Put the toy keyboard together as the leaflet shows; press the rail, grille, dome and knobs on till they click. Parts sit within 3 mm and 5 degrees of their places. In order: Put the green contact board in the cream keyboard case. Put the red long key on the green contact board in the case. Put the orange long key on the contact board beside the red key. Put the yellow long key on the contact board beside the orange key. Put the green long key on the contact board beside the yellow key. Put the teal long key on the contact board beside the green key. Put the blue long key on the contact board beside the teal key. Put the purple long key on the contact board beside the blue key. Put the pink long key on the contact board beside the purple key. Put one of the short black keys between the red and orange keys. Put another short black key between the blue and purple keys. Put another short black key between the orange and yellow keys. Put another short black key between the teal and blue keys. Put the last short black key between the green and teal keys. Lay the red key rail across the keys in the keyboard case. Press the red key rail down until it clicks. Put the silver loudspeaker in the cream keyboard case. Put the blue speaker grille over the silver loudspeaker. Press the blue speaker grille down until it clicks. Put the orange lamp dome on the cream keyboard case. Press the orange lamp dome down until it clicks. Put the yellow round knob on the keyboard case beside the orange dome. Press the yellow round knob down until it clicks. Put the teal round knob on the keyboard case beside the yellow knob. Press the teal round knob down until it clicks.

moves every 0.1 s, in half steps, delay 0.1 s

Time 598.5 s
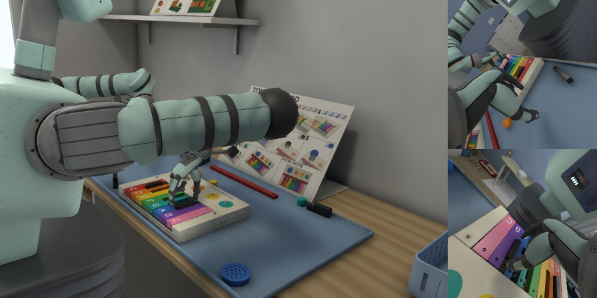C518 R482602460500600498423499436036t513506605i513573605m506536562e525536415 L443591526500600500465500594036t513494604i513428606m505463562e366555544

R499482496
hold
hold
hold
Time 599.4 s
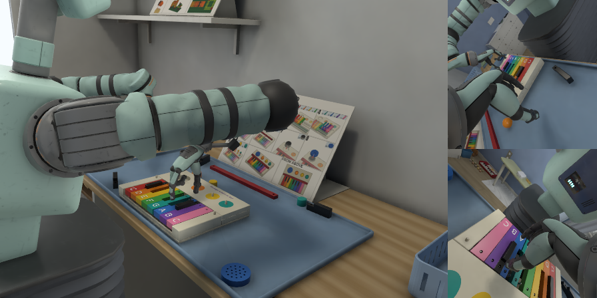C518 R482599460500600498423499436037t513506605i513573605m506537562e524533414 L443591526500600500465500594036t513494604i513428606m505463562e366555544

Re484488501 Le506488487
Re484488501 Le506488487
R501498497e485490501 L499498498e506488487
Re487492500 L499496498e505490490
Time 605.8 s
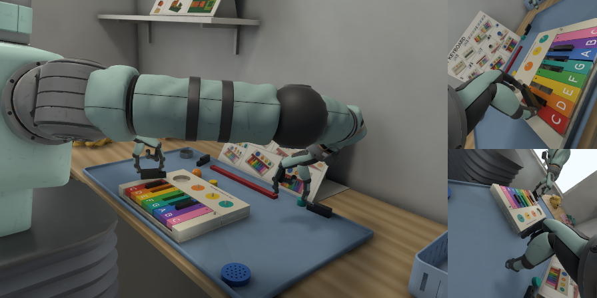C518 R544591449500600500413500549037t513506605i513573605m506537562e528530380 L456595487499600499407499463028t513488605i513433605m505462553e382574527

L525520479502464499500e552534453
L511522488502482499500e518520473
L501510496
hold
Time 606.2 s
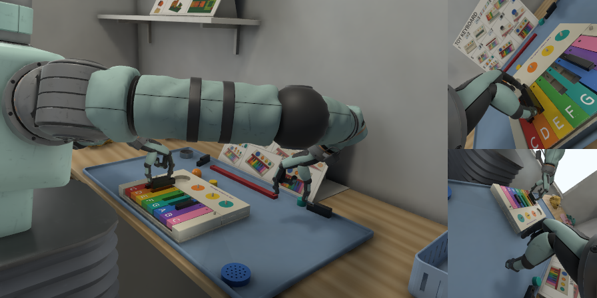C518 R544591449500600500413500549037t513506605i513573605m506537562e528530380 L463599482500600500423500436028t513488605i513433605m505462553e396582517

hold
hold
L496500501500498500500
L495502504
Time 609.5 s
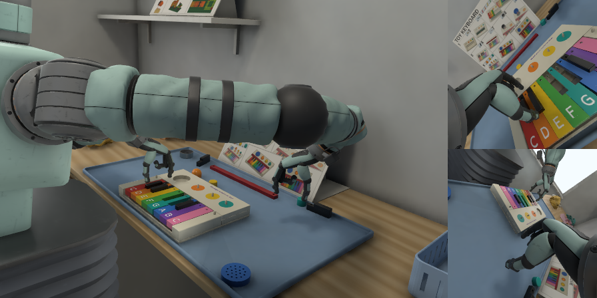C518 R544591449500600500413500549037t513506605i513573605m506537562e528530380 L462599483501600496424499436036t513494605i512427606m505463562e394582518

L497474499
L499458498e522482509
L499450498e531462523
L497458499e529456528
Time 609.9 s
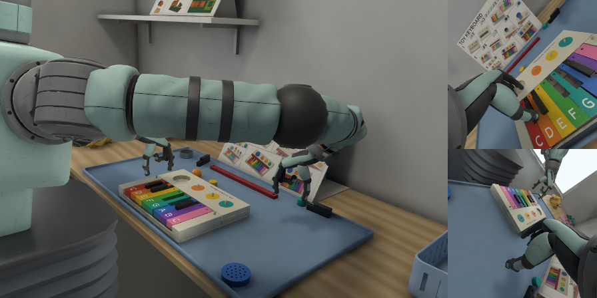C518 R544591449500600500413500549037t513506605i513573605m506537562e528530380 L462592483502600496423499436036t513494605i512427606m505463562e397580519

L497470499e521462525
L497484499e511478515
hold
hold
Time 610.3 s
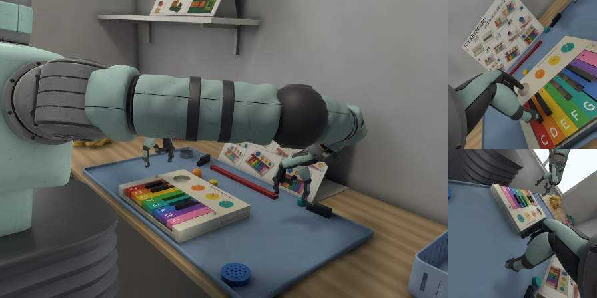C518 R544591449500600500413500549037t513506605i513573605m506537562e528530380 L462587483501600497424499436036t513494605i512427606m505463562e402572524

hold
L496498499
L489506506500504506500e491498505
L480520515498508520500e482486517
L466534524493514534500e473476526
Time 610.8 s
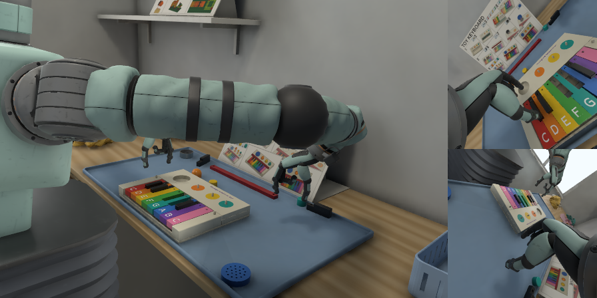C518 R544591449500600500413500549037t513506605i513573605m506537562e528530380 L461589484497600496422496437036t513494605i512427606m505463562e401571525

L450542534488518544500e460464537
L440542541481518549500e449452543
L438532547471520546500e439442544
L443518549464522536500e431438540
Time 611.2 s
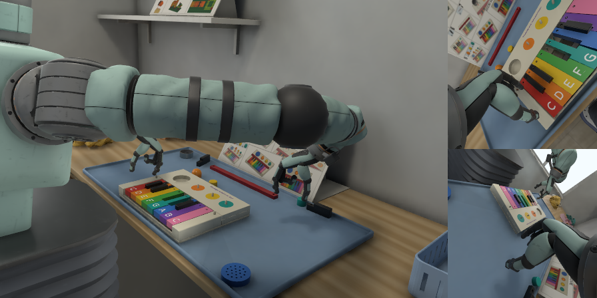C518 R544591449500600500413500549037t513506605i513573605m506537562e528530380 L449598491463592488422462450036t513494605i512427606m505463562e392563532

L454504552460522520500e429438533
L472494554463524502500e430440524
L486490560470526485500e431448515
L498486568480526471500e434448510
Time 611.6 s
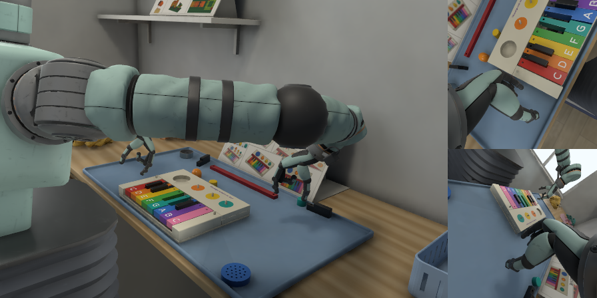C518 R544591449500600500413500549037t513506605i513573605m506537562e528530380 L440599503451582471420444478036t513494605i512427606m505463562e377550540

L507482576491526461500e438448504
L509476583504526454500e442452498
L509470588512524456500e446458495
L509468588519522458500e456460494
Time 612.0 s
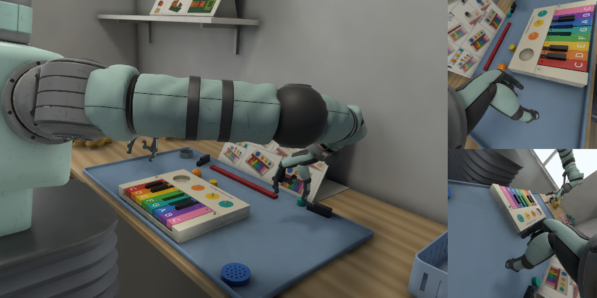C518 R544591449500600500413500549037t513506605i513573605m506537562e528530380 L442596521471593476405470497036t513494605i512427606m505463562e362538541

L507466582523518463500e464462493
L503468571525514468500e472470493
L500472555521510476500e477478493
L498478539516506484500e488486496
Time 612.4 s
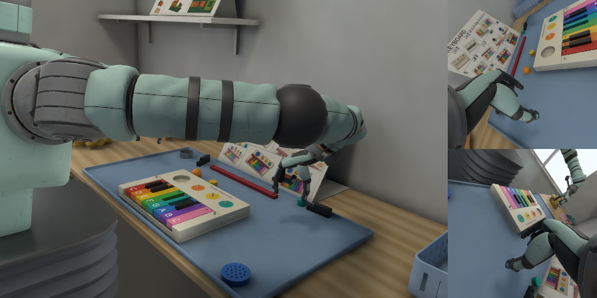C518 R544591449500600500413500549037t513506605i513573605m506537562e528530380 L445590537493599492400493506036t513494605i512427606m505463562e353529539

L498488520508502493500
L499494504503500497500
hold
hold
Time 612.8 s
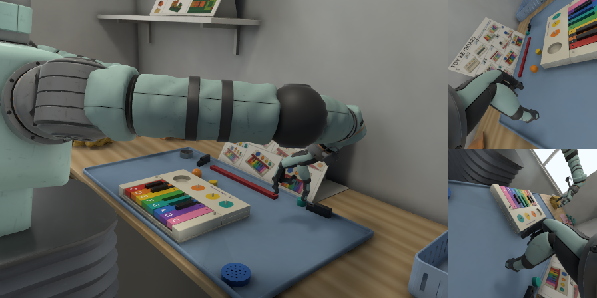C518 R544591449500600500413500549037t513506605i513573605m506537562e528530380 L445587543500600500400500508036t513494605i512427606m505463562e351527539

R497496499
R497494499 L497494499
Re504506499 Le503506501
R499494498e507512496 Le501512504
Re511516494 Le501514504
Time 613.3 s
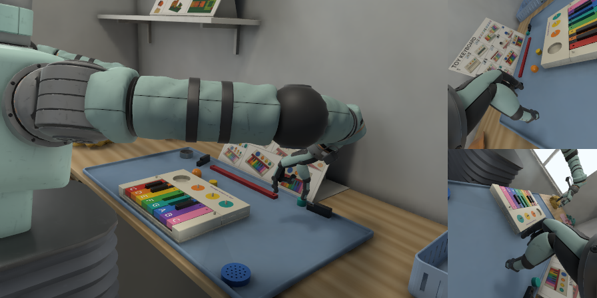C518 R544591449500600500413500550037t513506605i513573605m506537562e528530380 L445587543500600500400500508036t513494605i512427606m505463562e351527539

Re510516492 L499494498e501514504
Re510520492 Le501516502
R497494499e509518495 L499494496e501516502
R497498497e509520497 L499496496e503516503
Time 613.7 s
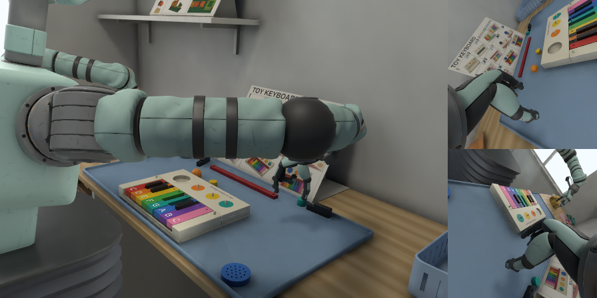C518 R544591449500600500413500550037t513506605i513573605m506537562e531534378 L445587543500600500400500508036t513494605i512427606m505463562e350530539

Re506518500 Le504514501
R499498498e505514502 L499498498e503512503
hold
L497500499
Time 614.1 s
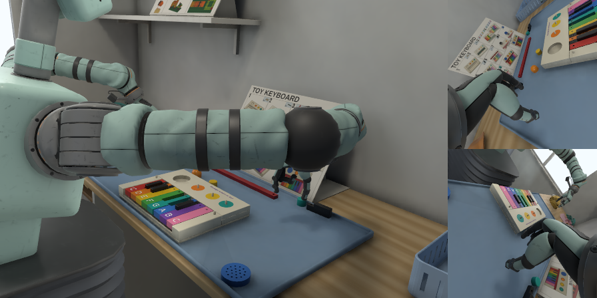C518 R544591449500600500413500549037t513506605i513573605m506537562e532537376 L445587543500600500400500508036t513494605i512427606m505463562e350532539

hold
hold
hold
R503498503496516495500i500499500e499506496 L517502507500486500500t500502500i500498500
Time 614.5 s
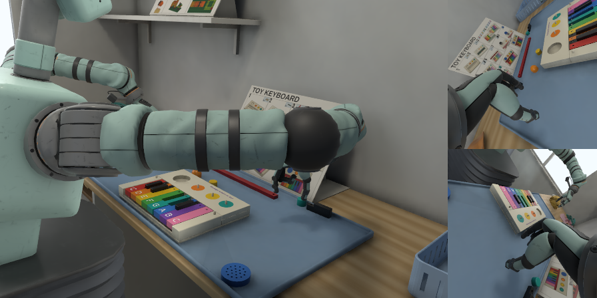C518 R544591449500600500413500549037t513506605i513573605m506537562e532537376 L445587543500600500400500508036t513494605i512427606m505463562e350532539

R506498506494534489500i500501500 L539508514501470502500
R510498509492546488500 L562514521501454502500
R513496514487556487500i500501500 L579520528502440499500
R517496518483564487500 L589520533502434499500
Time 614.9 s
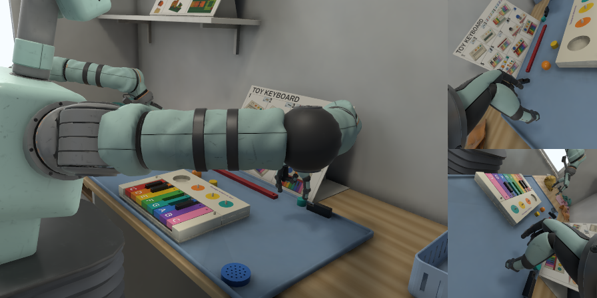C518 R545591450506600495426508567037t513506605i513573606m506537562e532536374 L453589546499600499401499487039t512496605i512425606m505463562e357537542

R517496520481568487500 L594520535502430499500
R517496520482570489500 L594520534504430499500
R518496517483570493500 L591522532504430499500
R520496516482570498500 L586528530504434499500
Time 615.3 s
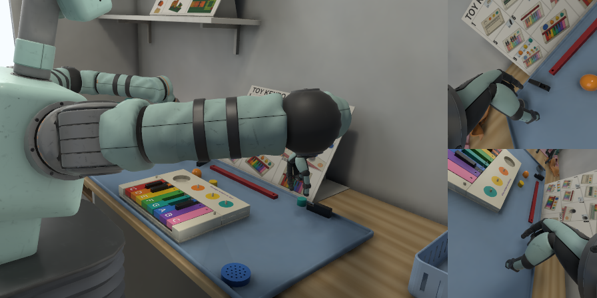C518 R550591455506597475476526593037t513506605i513573605m506537562e532530376 L475595555499600499424499435039t512496605i512425606m505463562e380547547

R520498516483572499500 L577534527504442499500
R521498518485572501500 L548536517504464499500
R520498516488572502500e494480551 L516534505502484499500
R518498515492574501500e494484544 L500520500
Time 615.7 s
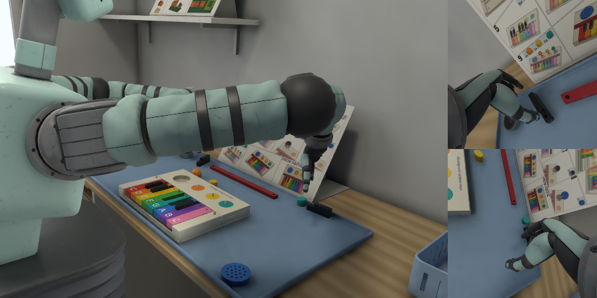C518 R555591458488593464526538589037t513506605i513573605m506537562e531526384 L489603560499600500450499413039t512496605i512425606m505463562e401554543

R518500515496574499500e495492540 L497506499
R520502514500572500500e493492536
R522502514503572497500 L499496498
R521506512504572494500
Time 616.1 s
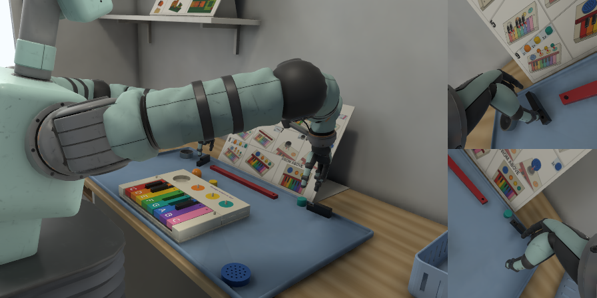C518 R559592462470592474569540560037t513506605i513573605m506537562e530522392 L489605560499600500451500413039t512496605i512425606m505463562e403556543

R518506511505572490500
R517506511504572486500
R515506514503572484500
R515508514502572480500
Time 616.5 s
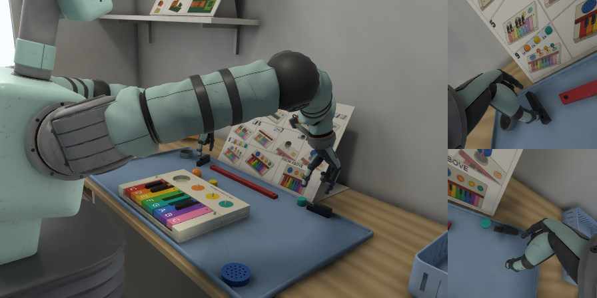C518 R564594466468595494593532516037t513506605i513573605m506537562e528520398 L489605560499600500451500413039t512496605i512425606m505463562e402556543

R515510512500570477500
R513510513495570474500
R513512514492570475500
R514520516490568476500
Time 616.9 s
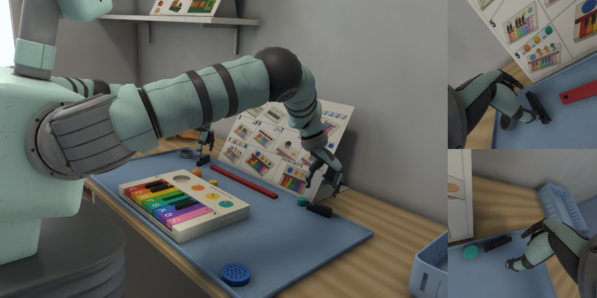C518 R568597469485599505592516464037t513506605i513573605m506537562e523519410 L489605560499600500451500413039t512496605i512425606m505463562e402556543

R511528515487562479500e464584586
R506532511491542486500e477590563
R501536502496522493500
R499522496
